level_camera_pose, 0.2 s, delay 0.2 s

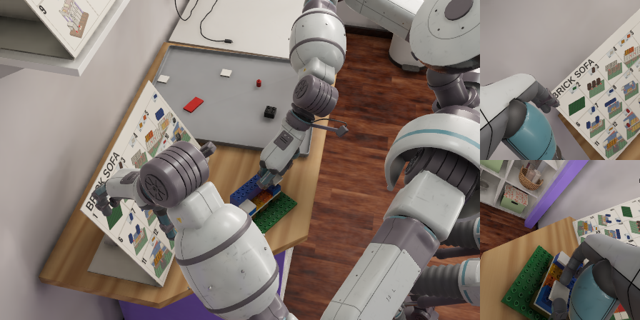R 91 1102 914, -12 98 13, -70 1 -71, 13, tips 25 33 134, 26 79 136, 9 55 79. L -189 880 629, 0 100 0, 87 0 -49, 119, tips 21 14 152, 30 -130 154, 6 -130 154. Base. Camera 1183, 0 75 66, 100 -1 0
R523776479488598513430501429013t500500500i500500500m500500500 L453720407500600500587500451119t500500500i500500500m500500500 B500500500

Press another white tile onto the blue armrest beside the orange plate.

R523780478488599512429500429000t500505498i501493498
